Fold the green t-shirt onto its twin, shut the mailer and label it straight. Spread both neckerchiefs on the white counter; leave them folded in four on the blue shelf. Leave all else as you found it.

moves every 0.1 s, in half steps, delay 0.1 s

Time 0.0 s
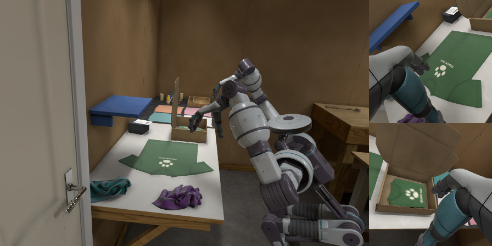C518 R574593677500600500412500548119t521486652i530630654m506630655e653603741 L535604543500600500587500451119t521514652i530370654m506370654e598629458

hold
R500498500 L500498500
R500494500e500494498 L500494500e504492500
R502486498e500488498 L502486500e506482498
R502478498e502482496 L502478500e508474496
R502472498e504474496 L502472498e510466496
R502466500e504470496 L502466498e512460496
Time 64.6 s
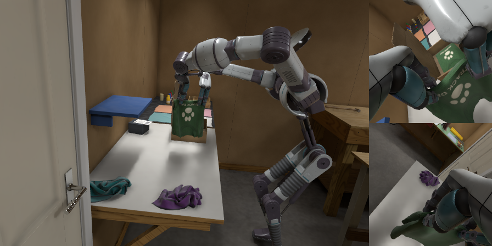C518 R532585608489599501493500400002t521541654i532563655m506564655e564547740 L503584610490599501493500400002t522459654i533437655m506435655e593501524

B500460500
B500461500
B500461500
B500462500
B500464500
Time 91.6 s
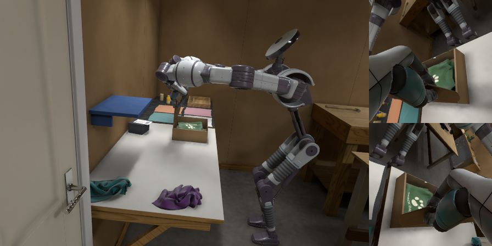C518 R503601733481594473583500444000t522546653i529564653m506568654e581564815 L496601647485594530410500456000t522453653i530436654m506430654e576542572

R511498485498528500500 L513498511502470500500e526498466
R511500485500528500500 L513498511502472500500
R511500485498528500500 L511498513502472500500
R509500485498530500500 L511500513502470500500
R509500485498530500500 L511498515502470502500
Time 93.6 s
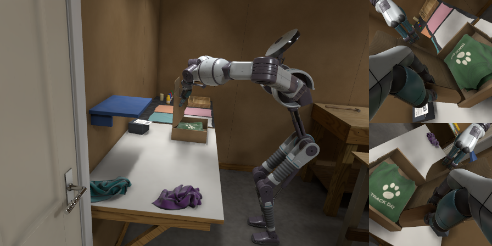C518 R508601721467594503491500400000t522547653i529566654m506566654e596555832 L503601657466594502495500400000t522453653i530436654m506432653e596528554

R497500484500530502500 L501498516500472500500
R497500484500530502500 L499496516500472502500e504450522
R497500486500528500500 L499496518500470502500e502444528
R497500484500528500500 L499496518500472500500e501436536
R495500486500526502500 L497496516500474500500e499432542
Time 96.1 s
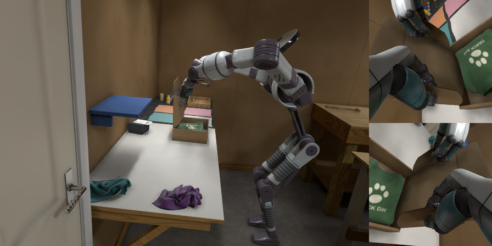C518 R507601718467594512465500406007t520542653i529569653m506569654e595550830 L503601660466594493521500402007t521459653i530432654m506430653e597513560

Rt502489500i500510501m500510501 Lt500510499i500489500m500489501
R500500500t501492499m500505500 Lt500508500m500495501
Lt500504500
Rt501499500i500501500 Lt500501500
R500500500500498500500t501502500m500501500 Lt500498500
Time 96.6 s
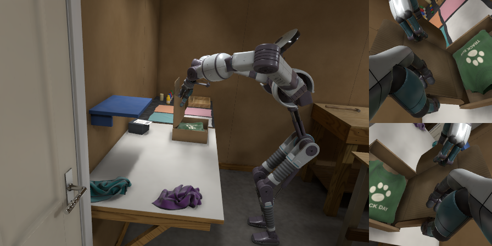C518 R507601718467594510470500404036t522526652i529582655m506583655e595551831 L503601660466594495515500401036t521473653i530417654m506417654e597516558

Rt501503501 L500500502t500497500
Rt500504500 Lt500495500
Rt500505500 Lt500495500
Rt500505500 Lt500494499
Rt500505500
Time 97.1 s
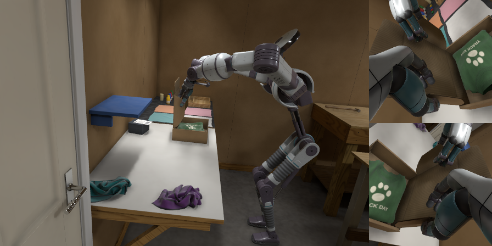C518 R507601718467594510471500404035t522528653i529583655m506583655e595551831 L503601660466594495515500401034t521471653i530417654m506417654e597516558

Rt500505500 Lt500495499
R502496500 L502496502t500496500
R504490500t500504500 L504488502
R508478499 L508476501500502500500e508500493
R514466499500498500500 L512466501t500497500e513496491
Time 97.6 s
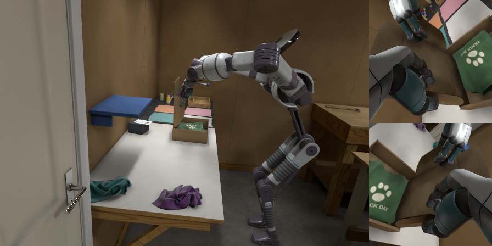C518 R507600718467594510471500404031t522532654i529583655m506584655e595551831 L503600660466594495515500401030t521468653i530417654m506417654e598516558

R518456497 L516458499500502500500e515494491
R518456497500498498500 L518454499500504500500
R516456497500498498500t500502499 L516456501
R516458499500498498500e506476502 L514460501
R514456499500498500500 L514458501500502498500
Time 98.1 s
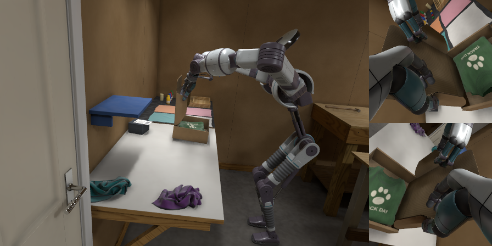C518 R511590718467594509473500404031t522532654i529583655m506584655e597547831 L507590660466594496513500401030t521467653i530417654m506417654e602514556

R516456499500498500500 L516456501500504498500
R514460497500498500500t499500500 L514460501t500499500
R512472499500498498500t500499500 L512472499500502500500t500501500
R506482500 L506482500t500502500
hold
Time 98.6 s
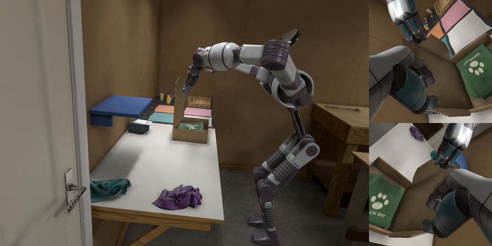C518 R515580717467594508475500403030t521533653i529583655m506584655e598542832 L511580660466594496510500401028t521465653i530417654m506417654e605511555

hold
hold
hold
R500496500 L502498498t500503500i500497500m500497500
R500494500498502500500 L502498496t500507500i500493500m500493500
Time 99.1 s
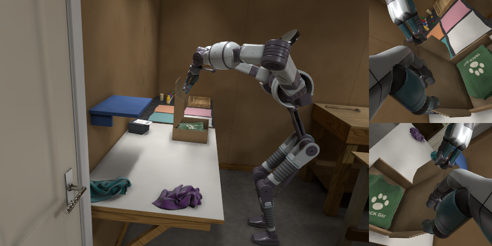C518 R515579717467594508475500403030t521533653i529583655m506584655e598542832 L511579660466594497510500401030t521467653i530417654m506417654e606511555

R500492498498504498500 L500498496t500508500i500492500m500492500
R502494498498506498500 L500500494t500506500
R500492498498506498500 L500498494
R500490500496506498500 L501498492
R500488498496506496500 L502496494
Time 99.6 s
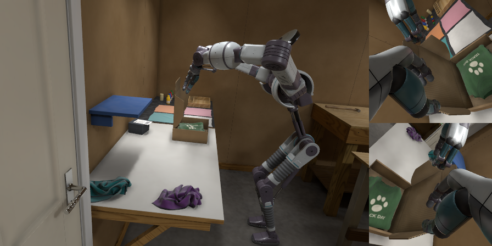C518 R516577717469595508471499404030t521533653i529583655m506584655e598541832 L511579659466594497510500401047t521476653i530409654m506408655e606512554

R502488498496508496500e504490502 L501496492
R502488498496508496500e504484500 L499496492
R500486498496510496500e504490500 L499496490e503508492
R500484496494510496500e502492500 L501496488
R500486496494510496500e502494500 L501500486
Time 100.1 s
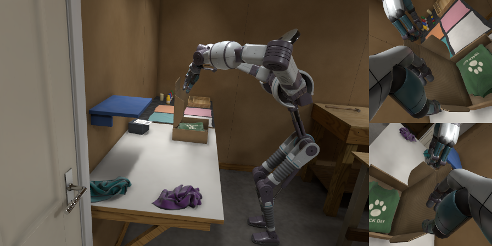C518 R516574716472596506464496407030t521533653i529583655m506584655e599539832 L511577657466594497510500401047t521476653i530408654m506408655e607512552

R500480496494512496500e502488498 L499494488
R502486496494512494500e500494498 L501496488
R500482494494512494500 L499492488
R500482494494514494500 L499496486
R499482492494514494500 L501498486
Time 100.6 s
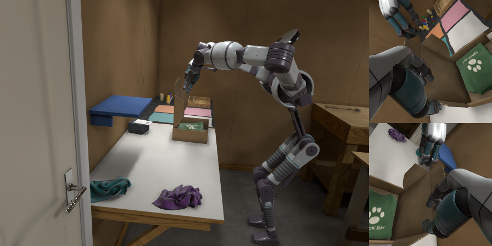C518 R516570715477597503455492411030t521533653i529583655m506584655e599537831 L512576653466594497510500401047t521476653i530408654m506408655e609514550

R499482490492514497500 L499496484
R499482490492514497500 L499494484
R499484492492514495500 L499496484
R497484492492516495500 L499496486
R497488490492516495500 L499498484
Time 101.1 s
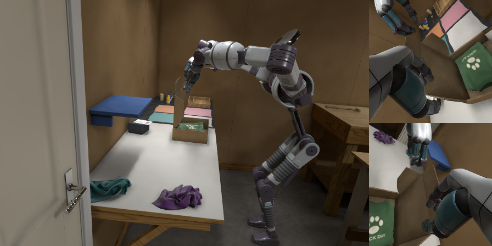C518 R516565713482598499443489419030t521533653i529583655m506584655e598535830 L511575649466594497510500401047t521476653i530408654m506408655e611515548

R499488490494514494500 L499496484
R499488490494514494500 L499496484
R499488490492514495500 L499498486
R499492490492514495500 L499500486
R497494490494516494500e500488496 L499500486500498498500
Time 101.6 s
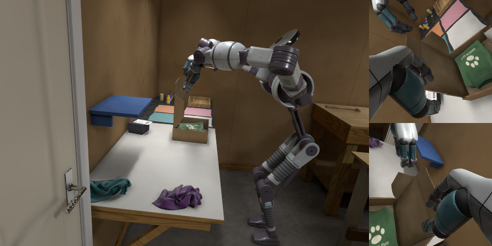C518 R516562710487599494432487428030t521533653i529583655m506584655e598533829 L511575645466594497510500401047t521476653i530408654m506408655e613516547

R497494488494516494500e497482490 L499498486502496494500
R495494486496520496500 L495500484507492485500
R493496484500522496500 L493500482512486475500
R489496481502524496500 L489500481514482469500e486512503
R484496477502524496500 L489500481514482469500
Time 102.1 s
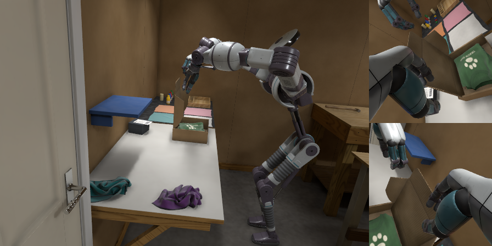C518 R515560707490599492420487441030t521533653i529583655m506584655e596529826 L511574642476597500516504401047t521476653i530408654m506408655e613517546

R482496475502524496500 L489502481516482469500
R480496477502522498500 L489500483514482471500
R487496485502514500500 L493502488509488481500
hold
L500500502
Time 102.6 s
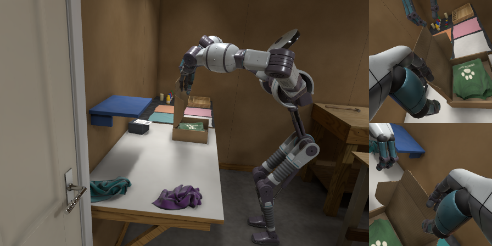C518 R511559701492600495410491458030t521533653i529583655m506584655e591523818 L509574638500600509532509406047t521476653i530408654m506408655e609520547

hold
hold
hold
hold
L500500496
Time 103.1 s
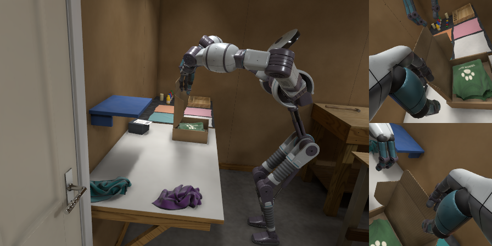C518 R511559701492600495410490458030t521533653i529583655m506584655e591523817 L509574638500600509533509406047t521476653i530408654m506408655e609520547

L500500498
hold
hold
hold
R489500489500510498500 L493500492505494488500
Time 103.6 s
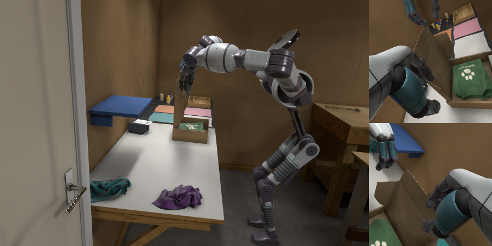C518 R511559701492600495410490458030t521533653i529583655m506584655e591523817 L509574638500600509533509406047t521476653i530408654m506408655e609520547

R478498477502520496500 L489502485512486475500
R472496472502524496500e476470450 L484504479516482469500
R472498470502526496500e478470449 L484506477516480469500
R474496474502526496500e478474449 L485502481516480469500
R476496476502524496500e478478449 L489502485514482469500
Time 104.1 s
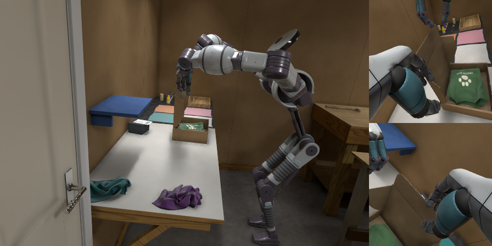C518 R506559697494600497404494473030t521533653i529583655m506584655e587518809 L507575635518596520545510411047t521476653i530408654m506408655e606521549

R477496480502524498500 L487502485514482469500
R479498481502524498500 L487504485514482471500
R481500483502524498500 L487506483516482471500e486522501
R483500483502524498500 L487504483516482469500e488522501
R487500487502524496500 L489506483516482469500e490520501
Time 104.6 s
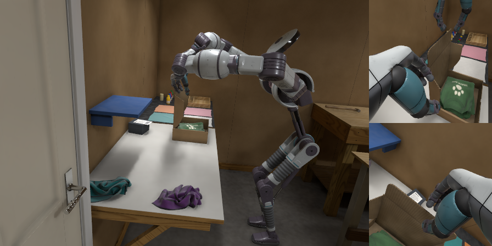C518 R500558691497600499400497495030t521533653i529583655m506584655e582513796 L505574631539584537561506421047t521476653i530408654m506408655e602525550

R493498492502522496500 L489504487514482471500e492516501
R496500498502514498500 L491504489509488481500
R498502500502506500500 L491500493503494492500
R500508502 L492502495
R500512502 L491502493
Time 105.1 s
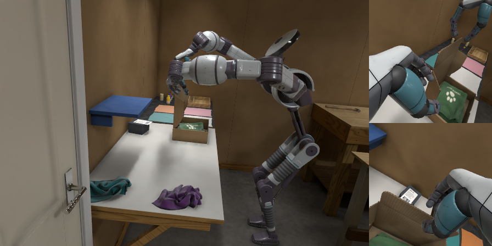C518 R498558689500600500401500510030t521533653i529583655m506584655e580511789 L502575628549571550571500430047t521476653i530408654m506408655e600529550

R500516500 L491502493500500500500
R500520498 L491504493
R500520498 L492504495
R500522500 L492502495
R500522502e500502502 L492502497
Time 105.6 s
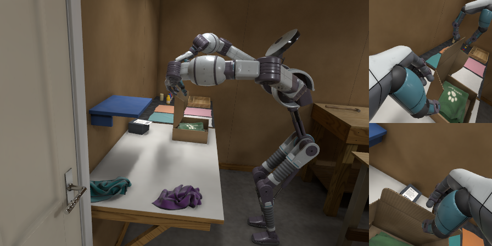C518 R498562689500600500401500510030t521533653i529583655m506584655e579513789 L500576626550571550571500430047t521476653i530408654m506408655e598529551

R500522502 L494504496
R500520500 L494504496
R500520500 L494504494
R500520500 L494504496
R500518500 L494504496
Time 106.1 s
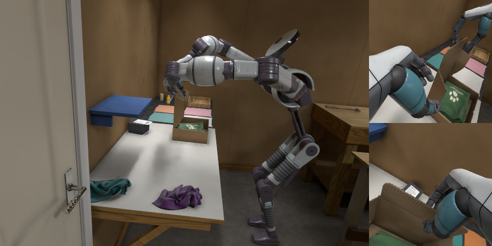C518 R498568690500600500401500510030t521533653i529583655m506584655e578515790 L498576625549571550571500430047t521476653i530408654m506408655e597530553

R500516500 L496502498
R500516500 L496502498
R500514500 L496502498
R500512500 L496502498
R500510500 L496500498
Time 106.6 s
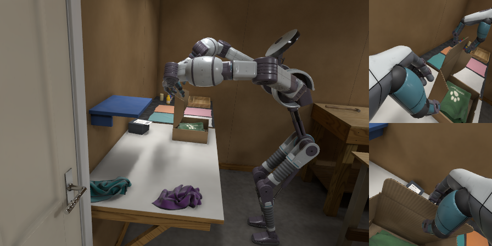C518 R498572689500600500401500510030t521533653i529583655m506584655e578517790 L497577625550571550571500430047t521476653i530408654m506408655e596530553

R500510500
L498500500
L500502500
hold
hold
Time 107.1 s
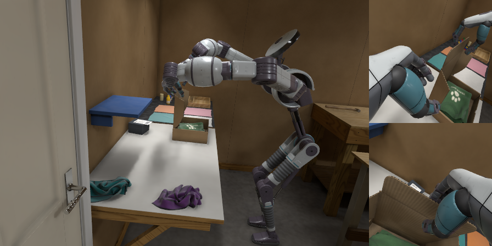C518 R498574690500600500401500510030t521533653i529583655m506584655e577518791 L496577625549571550571500430047t521476653i530408654m506408655e595530554

hold
hold
hold
L500498502
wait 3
Rt500503501i500496500m500496500
Rt500504501i500495500m500495500
Rt500505500i500494500m500495500
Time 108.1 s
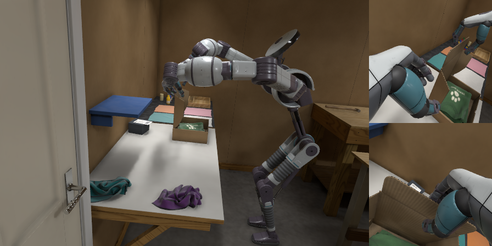C518 R498574689500600500401500510027t522534653i529581655m506581655e577518791 L496577625549571550571500430047t521476653i530408654m506408655e595530554

Rt500506500i500494500m500494500
Rt500506500i500494500m500495500
Rt500505500i500494500m500494500
Rt500505500i500494500m500494500
Rt500505500i500494500m500494500
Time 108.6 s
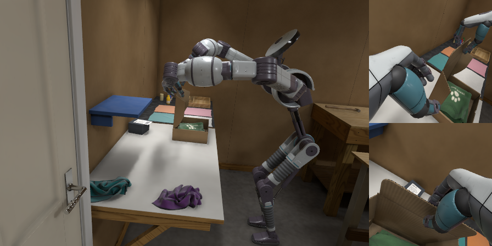C518 R498574689500600500401500510010t522542654i529572655m506573655e577518791 L496577625549571550571500430047t521476653i530408654m506408655e595530554

Rt500505500i500493500m500494500
Rt500506499m500495499
Rt500502499m500499499
Rt501512496i500492496m500497498
Rt502522491i500485493m500493496
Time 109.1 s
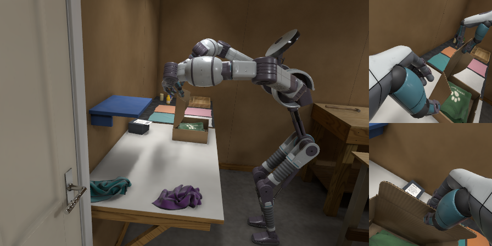C518 R498574689500600500401500510000t522546654i529566656m506567655e577518791 L496577625549571550571500430047t521476653i530408654m506408655e595530554

Rt503530488i499480491m501491496
hold
R500500500500502502500t503528488i500480491
R500500500500502506500
R500500502501500512500
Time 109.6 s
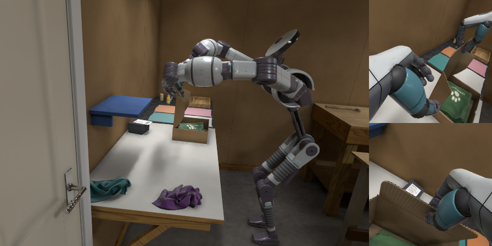C518 R498574689499600500401499511000t520548653i525565654m507566654e577518791 L496577625549571550571500430047t521476653i530408654m506408655e595530554

R498500502501500518500e509488507
R496500502502500522500
R496502500504500526500
R496506500504502528500
R496506500502502528500
